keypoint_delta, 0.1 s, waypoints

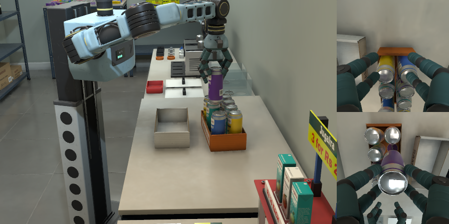R 159 421 1484, 0 100 0, -100 0 -7, 33, tips 20 -24 130, 19 25 131, -19 24 131, -19 -24 130. L 165 507 1663, 0 100 -1, 100 0 7, 44, tips 19 31 131, 19 -30 131, -19 -30 131, -19 31 131. Base. Camera 699, -1 36 93, 100 3 0

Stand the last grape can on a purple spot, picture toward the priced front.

R500556500487499499515500501t499515495i500475491m500477491r500523492 L501501501495499499504499500t500500499i500501500m500500500r500500500 B500500500
